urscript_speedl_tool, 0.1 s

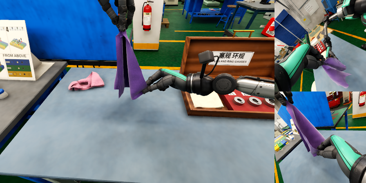R 26 285 304, -85 49 -18, -23 -3 97, 0, tips 14 43 126, 24 50 126, 5 50 127, -10 42 56, -22 42 51. L -38 94 344, 25 97 -6, -94 26 22, 0, tips 13 -39 125, 24 -46 124, 2 -47 125, -10 -43 56, -22 -42 51. Base. Head 4 36. Camera 442, -1 70 72, 100 1 0

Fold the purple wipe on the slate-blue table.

speedl(in_tool([0.006, -0.023, -0.057, -0.10, -0.41, -0.03]), a=5) # right
rq_move(255) # right
set_thumb([0.000, 0.000, 0.000]) # right
set_index([0.000, 0.000, 0.000]) # right
set_middle([0.000, 0.000, 0.000]) # right
set_ring([0.000, 0.000, 0.000]) # right
set_little([0.000, 0.000, 0.000]) # right
speedl(in_tool([0.023, 0.042, -0.012, 0.00, -0.10, -0.34]), a=5) # left
rq_move(255) # left
set_thumb([0.000, 0.000, 0.000]) # left
set_index([0.000, 0.000, 0.000]) # left
set_middle([0.000, 0.000, 0.000]) # left
set_ring([0.000, 0.000, 0.000]) # left
set_little([0.000, 0.000, 0.000]) # left
set_base([0.000, 0.000, 0.00])
set_head([0.00, 0.00])
